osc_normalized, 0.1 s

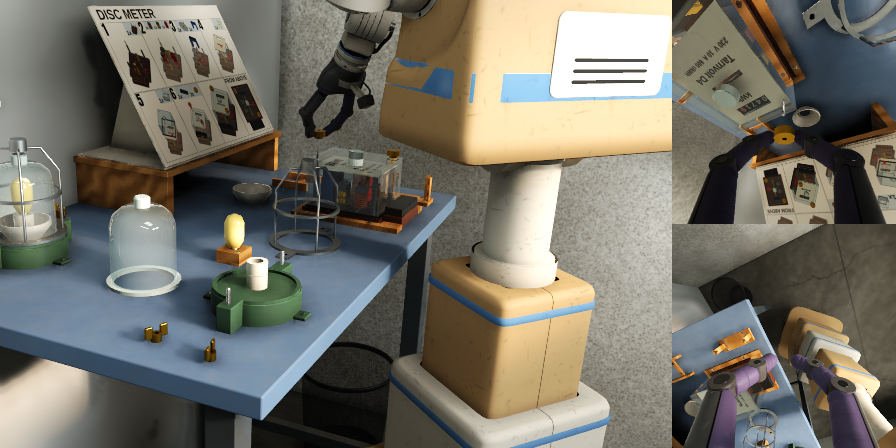R 303 -177 230, 0 0 -100, -96 -27 0, 15, tips 0 -16 146, 0 15 147. L 403 134 161, 49 10 -87, -19 98 0, 20, tips 0 19 146, 0 -18 146. Base. Camera -777 726 413, 84 -45 -31, -46 -89 5

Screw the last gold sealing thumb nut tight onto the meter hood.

[0.000, 0.000, 0.000, 0.000, 0.000, 0.000, 0.77, 0.000, 0.000, 0.000, 0.000, 0.000, 0.000, 0.000, -0.005, -0.034, 0.000, 0.000, 0.000, 0.92, 0.000, 0.000, 0.000, 0.000, 0.000, 0.000, 0.000, 0.000, 0.000]
